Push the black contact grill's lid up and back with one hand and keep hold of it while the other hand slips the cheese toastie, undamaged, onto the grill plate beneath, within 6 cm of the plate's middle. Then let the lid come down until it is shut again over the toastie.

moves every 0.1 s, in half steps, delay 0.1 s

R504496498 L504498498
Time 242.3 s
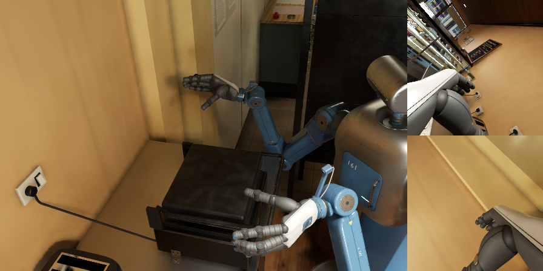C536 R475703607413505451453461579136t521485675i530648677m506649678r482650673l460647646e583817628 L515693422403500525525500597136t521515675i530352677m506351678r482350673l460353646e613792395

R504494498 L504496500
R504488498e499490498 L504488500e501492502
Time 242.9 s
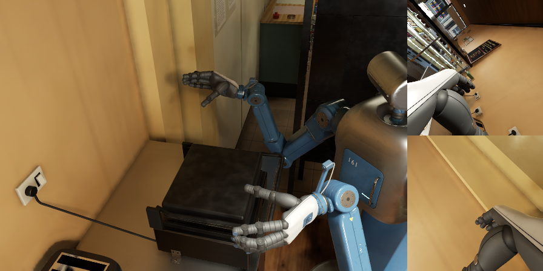C536 R476697607413505450453461579136t521485675i530648677m506649678r482650673l460647646e583811628 L515687422403500525525500597136t521515675i530352677m506351678r482350673l460353646e613787395

R504442498e486448504 L504444498e492448501
R504444498e488450503 L504446500e492450501
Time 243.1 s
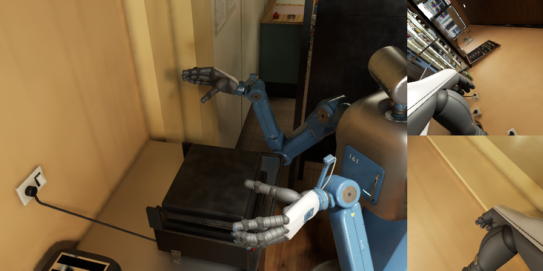C536 R475692607413505450453461579136t521485675i530648677m506649678r482650673l460647646e582805629 L514681422403500525525500597136t521515675i530352677m506351678r482350673l460353646e612781395

R504452498e496456500 L504452500e498456501
R504452498e497456499 L504452498e498456501
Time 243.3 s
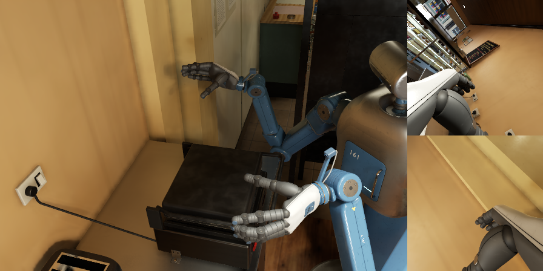C536 R475687607413505450453461579136t521485675i530648677m506649678r482650673l460647646e581801629 L514676422403501525525500597136t521515675i530352677m506351678r482350673l460353646e612776395

R504452500e497456499 L506452498e498456501
R504454500e499458498 L506454498e501458502
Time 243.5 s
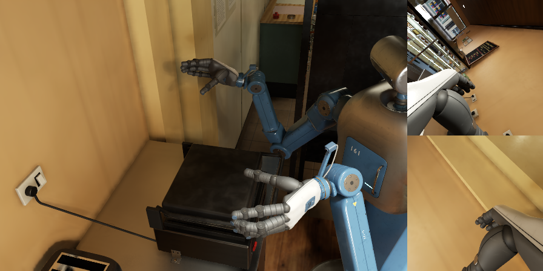C536 R475682607413505450453461579136t521484675i530648677m506649678r482650673l460647646e581796629 L514671422403501525525500597136t521515675i530352677m506351678r482350673l460353646e612771395

R504456498e498458496 L504456498e503460501
R504456498e500458496 L504456498e503460501
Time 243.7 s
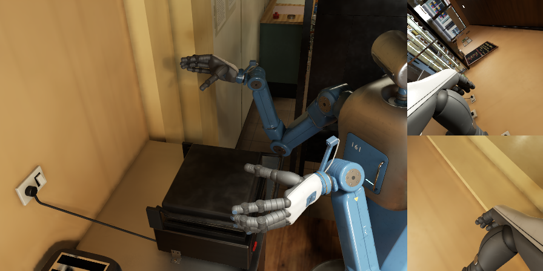C536 R475677607413505450453461579136t521484675i530648677m506649678r482650673l460647646e581791629 L514667422403501525525500597136t521515675i530352677m506351678r482350673l460353646e612767395

R504454498e499458498 L504454498e502458499
R504452500e497456499 L506454498e500456500
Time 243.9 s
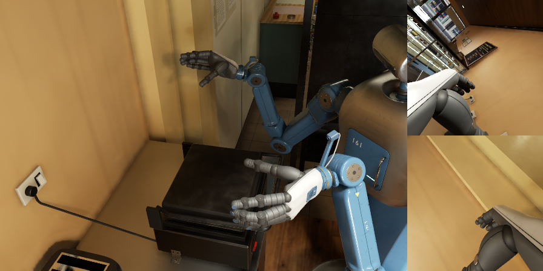C536 R475673607413505450453461579136t521484675i530648677m506649678r482650673l460647646e582787629 L514663422403500525525500597136t521515675i530352677m506351678r482350673l460353646e612762395

R506452499e497456499 L504454500e501458502
R506454499e498458496 L504454500e501458502
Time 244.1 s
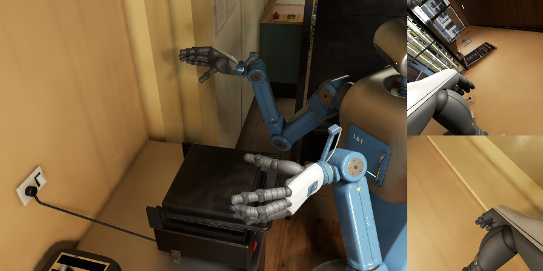C536 R475668607413505450453461579136t521485675i530648677m506649678r482650673l460647646e581782629 L514658422403501525525500597136t521515675i530352677m506351678r482350673l460353646e612758395

R504454498e497456497 L504454500e500458500
R504454498e499458498 L506456498e503460501
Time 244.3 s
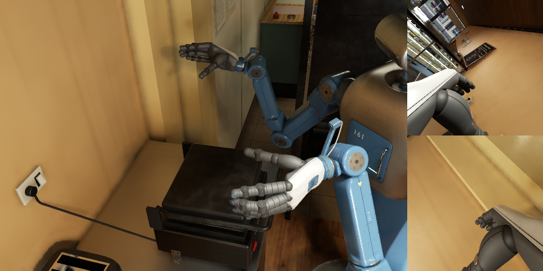C536 R475664607413505450453461579136t521484675i530648677m506649678r482650673l460647646e581778629 L514653422403500525525500597136t521515675i530352677m506351678r482350673l460353646e612753395

R504452498e497456499 L506454498e501458502
R506454499e498456496 L504454498e501458502
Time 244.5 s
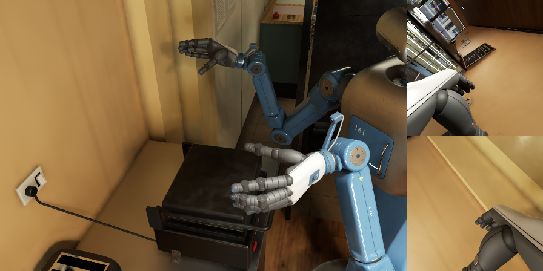C536 R475659607413505450453461579136t521484675i530648677m506649678r482650673l460647646e581773629 L515649422403501525525500597136t521515675i530352677m506351678r482350673l460353646e612749395

R506452499e497456497 L504452498e500456500
R504454498e499456498 L504454498e500458500
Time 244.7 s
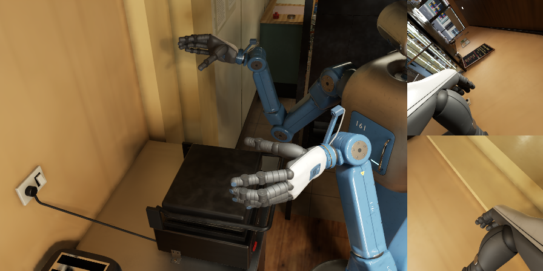C536 R475655607413505450453461579136t521484675i530648677m506649678r482650673l460647646e582768629 L514644422403501525525500597136t521515675i530352677m506351678r482350673l460353646e612744395

R504452498e497456499 L506454499e500456500
R504454498e499458498 L506456499e503460501
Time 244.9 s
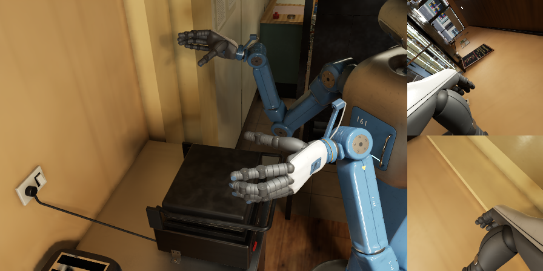C536 R475650607413505450453461579136t521484675i530648677m506649678r482650673l460647646e582764629 L514639422403501525525500597136t521515675i530352677m506351678r482350673l460353646e612739395

R506454499e500458496 L504456498e503460501
R506460499e506460493 L504460498e505462502
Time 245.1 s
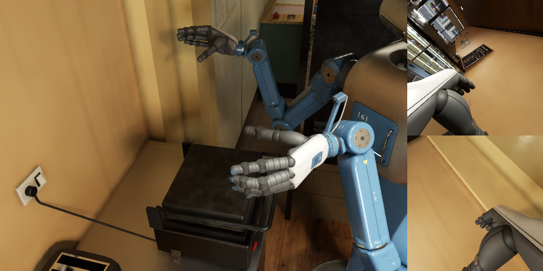C536 R475645607413505450453461579136t521484675i530648677m506649678r482650673l460647646e582759629 L514635422403500525525500597136t521515675i530352677m506351678r482350673l460353646e612735395

R504468498e509466492 L504468498e509468501
R504476498e506478493 L506478499e507480501
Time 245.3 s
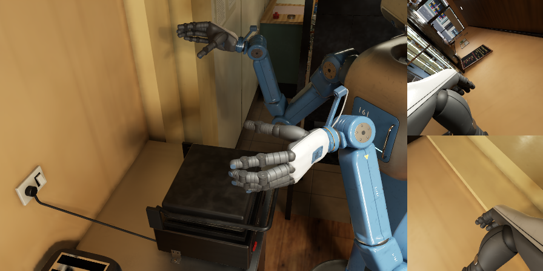C536 R475642607413505451453461579136t521484675i530648677m506649678r482650673l460647646e583756628 L514632422403501525525500597136t521515675i530352677m506351678r482350673l460353646e613731395

L506488499e503490501
hold
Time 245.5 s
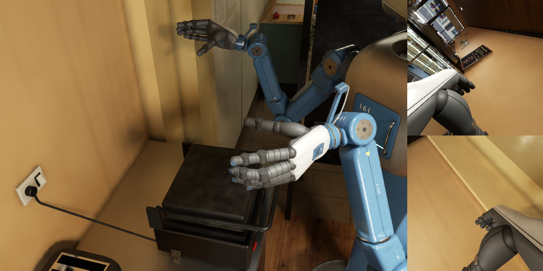C536 R475641607413505451453461579136t521484675i530648677m506649678r482650673l460647646e584754628 L515631422403501525525500597136t521515675i530352677m506351678r482350673l460353646e613730395

hold
hold
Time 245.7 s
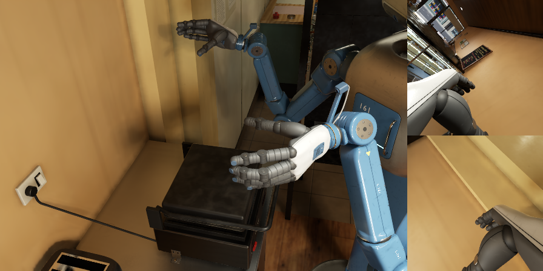C536 R475641607413505451453461579136t521484675i530648677m506649678r482650673l460647646e584754628 L515631422403501525525500597136t521515675i530352677m506351678r482350673l460353646e613730395

hold
hold
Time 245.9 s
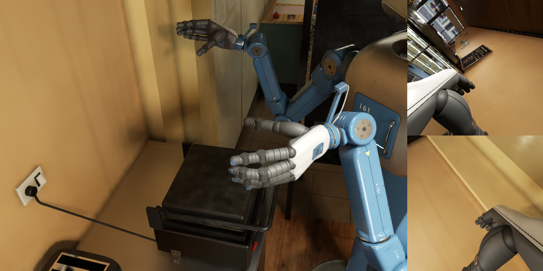C536 R475641607413505450453461579136t521484675i530648677m506649678r482650673l460647646e583754628 L514631422403501525525500597136t521515675i530352677m506351678r482350673l460353646e613730395

hold
Ri501500500m501500500r500482502l500495503
Ri503500500m502500500r500445491l503462510
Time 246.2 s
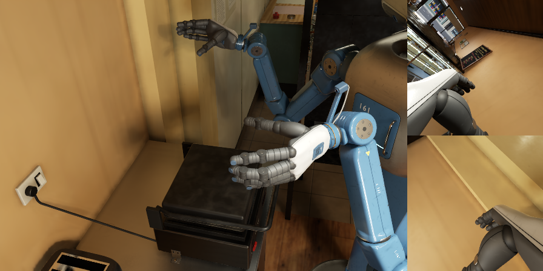C536 R475641607413505450453461579136t521485675i530648677m506649678r482649673l460647646e583754628 L515630422403500525525500597136t521515675i530352677m506351678r482350673l460353646e613730395

Ri503500500m503500500r502415453l509421491
Rr504432429l510418449
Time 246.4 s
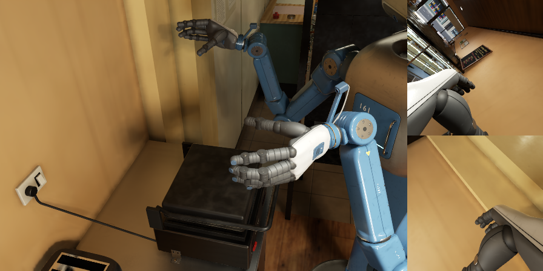C536 R475641607413505450453461579136t521485675i532648677m507649678r482605668l462619655e583754628 L515630422403501525525500597136t521515675i530352677m506351678r482350673l460353646e613730395

Rr502472440l505454435
Rr501495474l500492456
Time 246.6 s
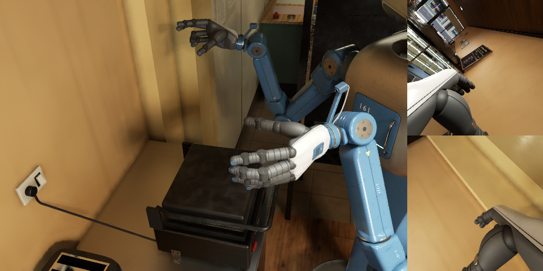C536 R475641607413505450453461579136t521484675i533648677m509649678r485557613l470555616e583754628 L514631422403501525525500597136t521515675i530352677m506351678r482350673l460353646e613730395

Rr501500494l500504485
Rt500501500i501497501m500499500r501500494l501502493 Lt500499500i500501500m500501500r500501500
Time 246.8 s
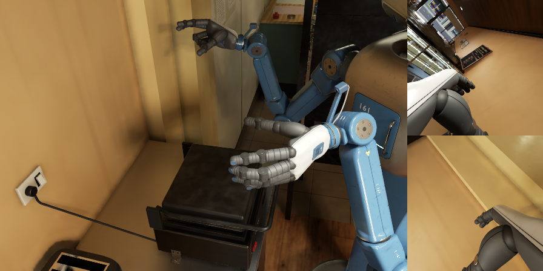C536 R475641607413505451453461579136t521484675i533648677m509649678r485556600l469555590e583754628 L515630422403501525525500597136t521515675i530352677m506351678r482350673l460353646e613730395

R504502500501498497500t500504501i501493501m500496500r500501494 L503502503498502501500t500496501i500504501m500504500r500504500l500503502
R504510500506494493500t500507501i500490501m500493500 L499510509493506499500t500493501i500507501m500508500r500508500l500505503
